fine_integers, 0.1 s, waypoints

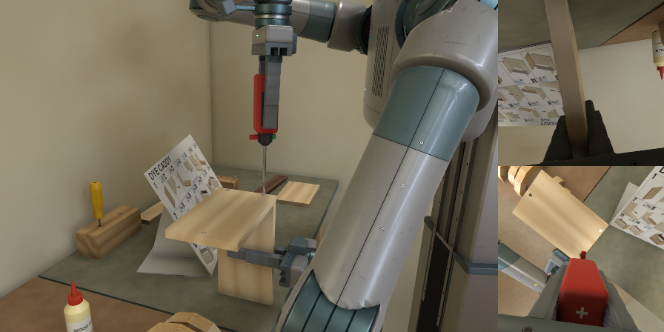R 340 78 409, 3 2 -100, 25 -97 -1, 42. L 404 63 119, 96 -27 0, 27 96 0, 15. Base. Camera 318 790 538, 7 -95 -30, -100 -8 0
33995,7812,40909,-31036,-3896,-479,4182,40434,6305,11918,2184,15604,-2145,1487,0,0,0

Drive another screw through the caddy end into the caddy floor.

33995,7569,39390,-31142,-3941,-329,3156,40437,6383,11961,2255,15693,-2049,16,-11,-7,4
